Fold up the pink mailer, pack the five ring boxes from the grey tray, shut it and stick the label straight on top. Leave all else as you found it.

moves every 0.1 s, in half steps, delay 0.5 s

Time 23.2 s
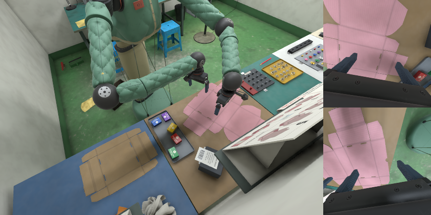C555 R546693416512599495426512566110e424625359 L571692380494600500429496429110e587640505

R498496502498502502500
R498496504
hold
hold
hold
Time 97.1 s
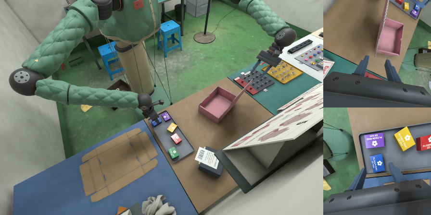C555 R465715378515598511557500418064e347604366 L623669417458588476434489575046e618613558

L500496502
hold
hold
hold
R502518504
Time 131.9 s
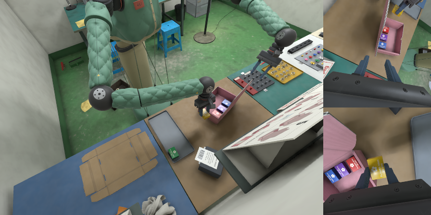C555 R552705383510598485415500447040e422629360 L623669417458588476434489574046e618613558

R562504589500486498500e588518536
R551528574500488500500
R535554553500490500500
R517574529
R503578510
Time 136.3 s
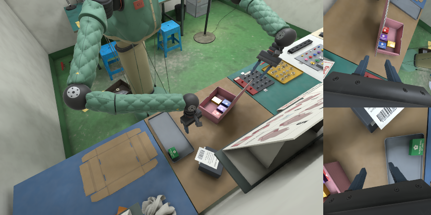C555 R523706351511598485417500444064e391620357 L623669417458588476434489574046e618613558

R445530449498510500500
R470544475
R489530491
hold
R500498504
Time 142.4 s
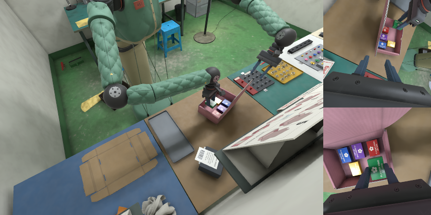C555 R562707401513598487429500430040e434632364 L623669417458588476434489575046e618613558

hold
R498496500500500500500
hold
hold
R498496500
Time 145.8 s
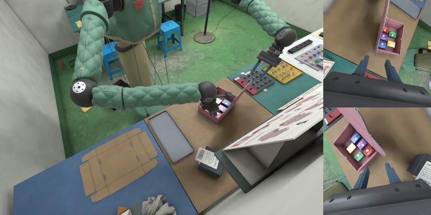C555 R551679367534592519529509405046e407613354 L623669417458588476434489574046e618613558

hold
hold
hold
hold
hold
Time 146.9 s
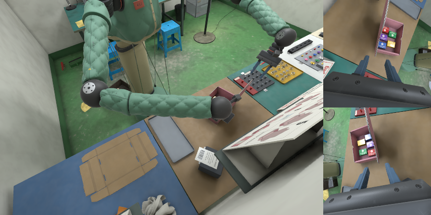C555 R555673357530586542570510430046e417615355 L623669417458588476434489574046e618613559

R521548528 L476550480e486526453
R521548528 L478548480
R518544526 L478544484
R510536521498500500478 L481534490500500500482
R505518514 L490516497
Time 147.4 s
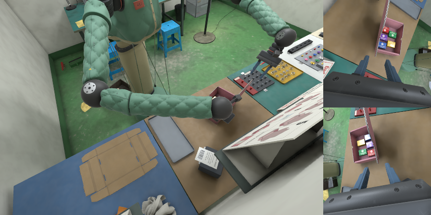C555 R556674357530586542570510430046e418616355 L622670417458588476434489574046e618613558

R503506512500500500500 L492506501
R503508510
R505508510500502500500 L494508499500498500500
R499508514496514498500 L490508503500486498500
R492506523492528497500 L483506510497472494500
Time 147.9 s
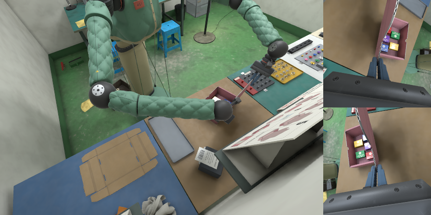C555 R561686363530586542570510430002e422621358 L617682412458588477434488575002e615618553

R485508532489540493500 L472506519493460489500e508498545
R481508538487548491500 L466508521489452487500
R482510542489552489500e456502498 L462508522489446489500
R486510539491556489500 L462510520489444491500
R487514539491558489500 L463512515487442493500
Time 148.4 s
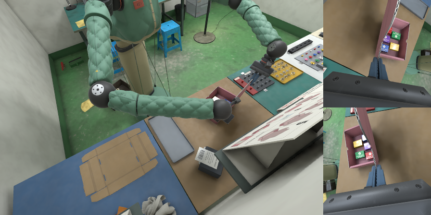C555 R560686364533586538565509425002e418621357 L617682412461588473429490570002e616618557

R489514539491558487500 L463514513485442493500
R492516541493556485500 L463516513483442493500
R491516539495554484500 L463516511484446495500
R493516539496554482500 L463518509484446497500
R495516537496554480500 L465518507482446498500
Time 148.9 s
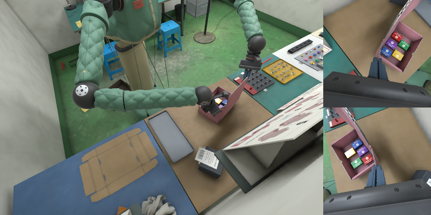C555 R557687372553584509525495403002e403621356 L609682418488587452405505531002e618617573

R497518534498552480500 L466520505480448500500
R499516532500550478500 L466520503478450500500
R499518530500548476500e530580545 L468520503476452500500
R497520530497544472500e528578548 L470520503472456499500
R494524527491532471500e514570547 L474526506469470493500
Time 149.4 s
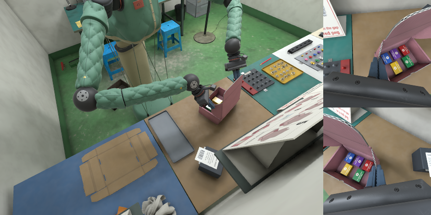C555 R557690380562575477477489403002e400632361 L602684421519578440402512483002e614629578

R490528525483522469500e500566546 L479530512468480485500e456564506
R488532521477512468500e486558543 L481534516468490479500e459556516
R486534517473504468500e482550540 L484534518468496475500e460552522
R485536513469500471500e481544536 L485536515469498471500e460550522
R487534511469500471500e485542535 L485536515469500471500e461546516
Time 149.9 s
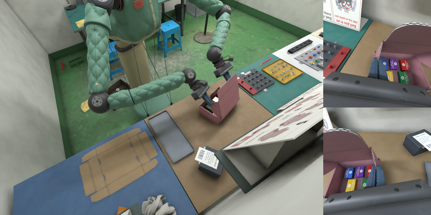C555 R559694387561557445433498425002e404657374 L593689422551561439422504438002e600655575

R491522509480500480500 L491522511480500482500e473530509
hold
L498498502498500500500
hold
hold
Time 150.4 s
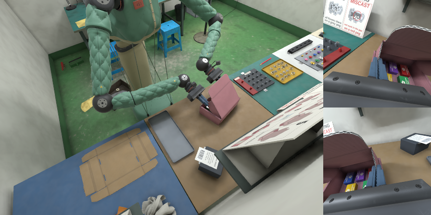C555 R557702390568525431429501430002e398669384 L589698425565529430427502432002e590668581

hold
hold
R498498502500502500516
hold
R500498500500500500500
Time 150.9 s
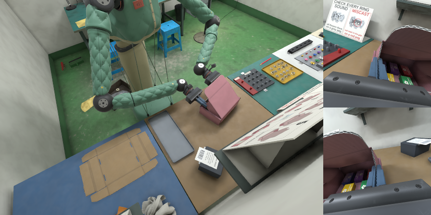C555 R557704390569517430429501430002e397670385 L588700426567521429427502432002e588670581

hold
R487494513
R467488535
R454476544499496512540e475486490
R453458536497488532540e476454462
R460444522494480549527e485428441 L498498502
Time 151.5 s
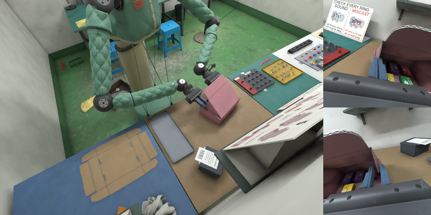C555 R557704390569517430429501430018e397671385 L588700426567522429426502432002e588670581

R469444509493476559500e496416434
R478444500493474561500e510412435
R480442498496474563500e518408438
R484442499495472561500e529410443
R492446501495470559500e540414450
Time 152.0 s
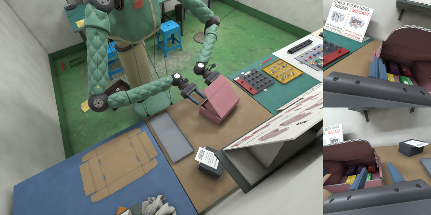C555 R546697399570529435435486425058e391663380 L588700426567521429426502432002e588670581

R506450503497466558500
R525456506499464556500
R543464510501462554500
R564472514505458550500
R576476517506454548500
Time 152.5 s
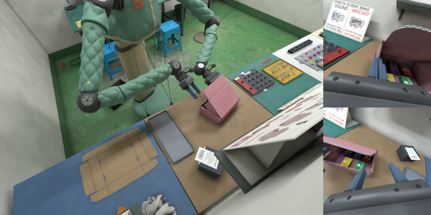C555 R539687399562558447466458416066e393645367 L588700426567521429427502432002e588670581

R582478521508452547500
R580480521508454545500
R580480521510454543500
R564490524507458537500
R533512529505470528500e576484515
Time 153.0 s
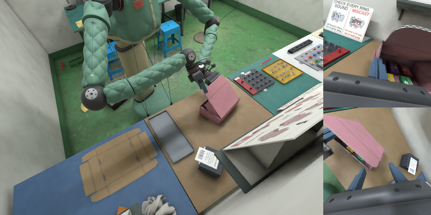C555 R546679400543583465518454413066e411628359 L588700426567522429427502432002e588670581

R505530530503484516500
R490534521501494506500
R485536515
R489536509
R494538503
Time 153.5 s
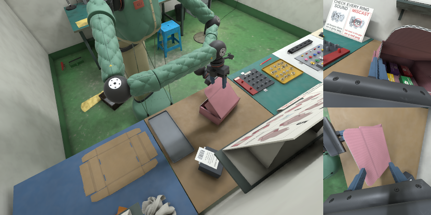C555 R563676406517597485567478429066e443616361 L588700426566521428426502432002e588670581

R498542498
R500544498
R498542500
R500536500
R505532493
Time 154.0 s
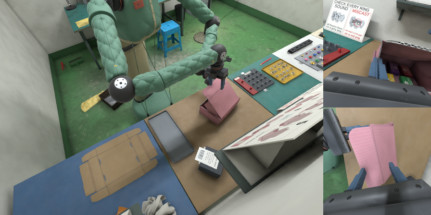C555 R561684409514598486569480431066e444620362 L588700426567521428427502432002e588670582

R511526489
R513522485
R511516485
R509512487
R505510491
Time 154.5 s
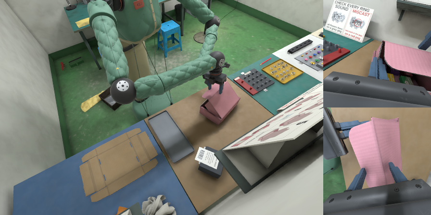C555 R562694409514598486569480431066e444625364 L588700426567521429427502432002e588670582

hold
R496502502498502496496
R487492511
R478482520500502496490
R474472524500502498500e495490494
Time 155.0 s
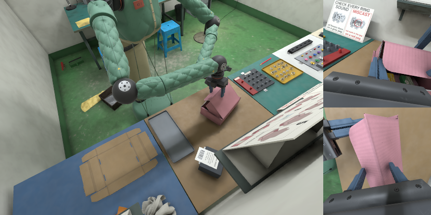C555 R564697406513598487570481431066e445626364 L588700426567521429427503432002e588670581

R480478518
hold
R496496502
hold
hold
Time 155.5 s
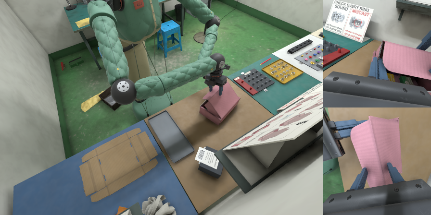C555 R561694409515598486569480430056e443625363 L588700426566521428426502433002e588670582

hold
L500496502500500500514
L500496502500500500508
hold
hold
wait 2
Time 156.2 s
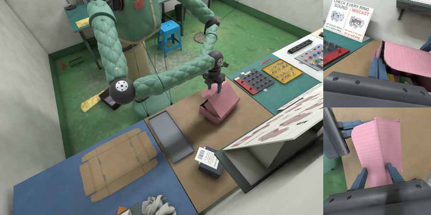C555 R560692410515598486569480430056e443624363 L588700426566522428426502433002e588670582

L485496513
L467490539e498500518
L481490560511500509540e512480539
L528492568526500524540e539446551
L572496564537500535540e558418547
L593504550542502540540e563408532
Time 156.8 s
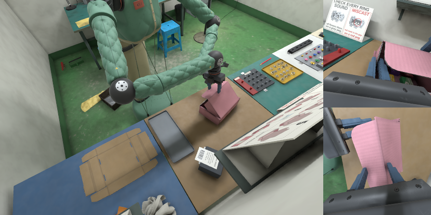C555 R560692410515598486569480430056e443624363 L587700427566522428426502433009e588670582

L595512528546502544540e560412501
L592520500548500546540e547436466
L580528475548500546525e526470433
L578532457549500548500
L572534449549500548500
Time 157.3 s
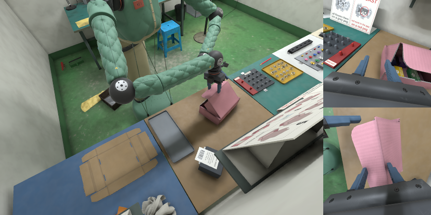C555 R560692410515598486569480430056e443624363 L596700442558551436426502433064e598656595

L565532440551500550500
L544528436549500550500
L520520428547500548500
L497518424546500544500
L472514416542500540500e449484294
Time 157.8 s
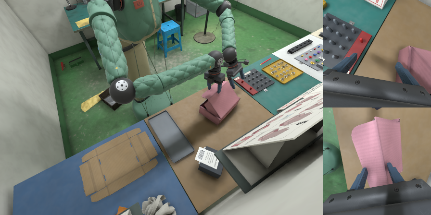C555 R560692410515598486569480430056e443623363 L618707437532588463425499434110e605646585

L454510414537500535500e439466297
L438504415528500526500e429468318
L426500418520500516500e419480341
L419502427513498511500e415496365
L413500426509500507500e412498375
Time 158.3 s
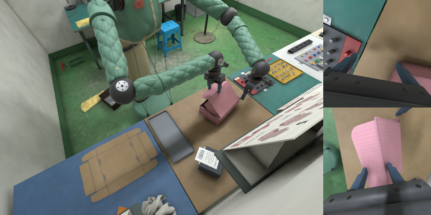C555 R560692410515598486569480430056e443623363 L625715416486599508426495433110e602641535

L413500432507500505500e413496387
L417502443504500504500e419496403
L429502472502500504500
L448500501
L475498514
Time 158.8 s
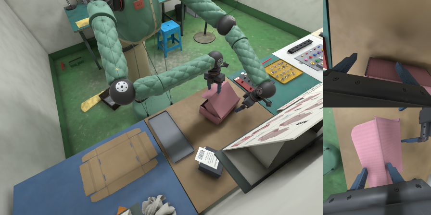C555 R560692410515598486569480430056e443623363 L609717396471593524428495431110e590636506

L491498509
R500498502
L496498502
R500500500500500500510
R507508493
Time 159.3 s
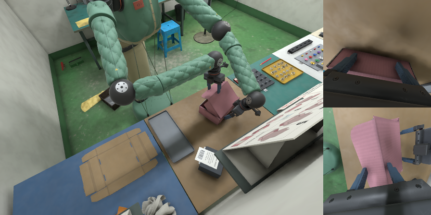C555 R560692410515598486569480430056e443623363 L591718387468591527427495432110e579638494

R515518487
R519522484
R519520486
R517522488
R513526491498500498500
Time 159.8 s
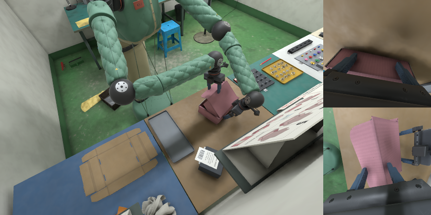C555 R560693409514598487569480430063e443624363 L591718387468591527427495431110e579638494

R506530495
R500532500
R496528504
R495526507
R493524509500500500497
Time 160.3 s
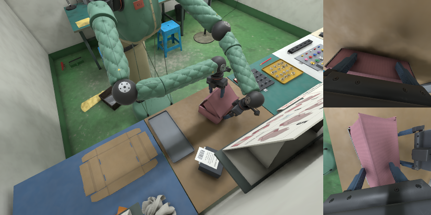C555 R564699406514598487569480430067e445626365 L591718387468591527427495432110e579638495

R491520511500500500513
R489516513
R486512517500500502528
R486506517
R485504515500500502510
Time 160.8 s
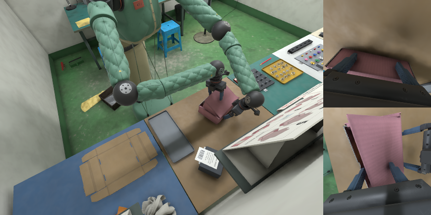C555 R564705407515598486569479430067e445629366 L591718387468591526427495431110e579638495

R485508515
R487508513
R491514511
R495518509
R495520507
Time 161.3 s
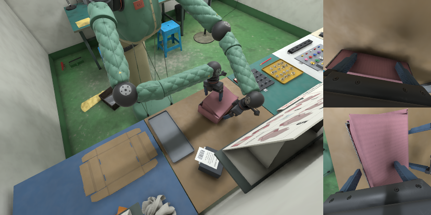C555 R561709410515598485569479430104e443632366 L591718387468591527427495431110e580638495

R497522506
R496524504
R498522504
R498514502
R500506502
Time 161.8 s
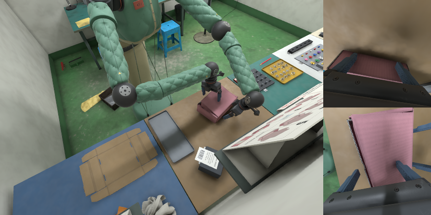C555 R559711411515598485569478430104e442633366 L591718387468591527427495431110e579638494

hold
hold
R498470496502500500460e503484494 L509482493487500487460
R493442487500498498460 L519466486476500474460
R482432461495496492460 L520444498467500467460
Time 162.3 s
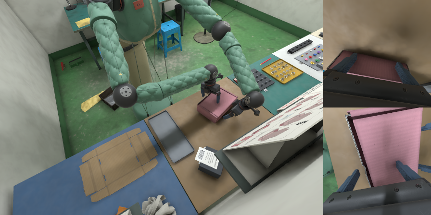C555 R559716412515598485569479430104e442635367 L591718387468591527427495431110e579638495

R468448439491494489460 L511432513463500463460
R458462413489492485471 L503426536465500467460e566486590
R455474406486490481500 L491428553474500476460e556484585
R453480402486492481500 L484438568487500489468
R453482402486492481500 L477448576498500500500
R455484398484492481500e410476486 L474456585
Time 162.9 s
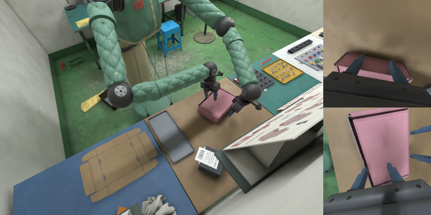C555 R556706406519597484569475432045e438630364 L594711386486598510426496432061e587637503

R455482402484490481500e415474490 L472458585505500506500
R455480404486490479500e415478496 L477462574507500505500
R451484402486492479500e414482500 L482468562507500505500
R451488402484492479500 L487480537
R453492400484490479500
